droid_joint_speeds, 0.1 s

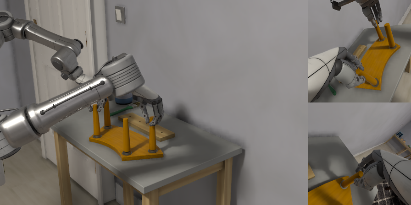R joints 108 48 -95 106 86 -101 139, 663 -162 146, 0 1 -100, 44 -90 -1, 16, tips 16 36 134, 25 70 135, 6 67 136, -11 64 132. L joints 118 65 -105 112 -91 45 -131, 563 92 145, 0 0 -100, -89 46 0, 15, tips 16 -36 134, 25 -68 136, 6 -68 136, -11 -61 132. Torso joints 506. Base. Camera -197 -1369 745, 55 76 -34, 81 -59 -2

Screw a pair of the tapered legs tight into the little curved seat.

[-0.16, 0.50, 0.07, 0.56, -0.80, 0.82, -1.45, 0.79, -0.005, -0.036, -0.004, 0.000, 0.023, 0.000, 0.000, 0.029, -0.005, 0.000, 0.033, 0.000, 0.37, -0.50, -0.16, 0.01, -0.27, 0.98, 2.22, 0.79, -0.005, 0.031, 0.000, 0.000, -0.030, 0.000, 0.000, -0.029, -0.001, 0.000, -0.033, 0.000, -0.006, 0.000, 0.000, 0.00]
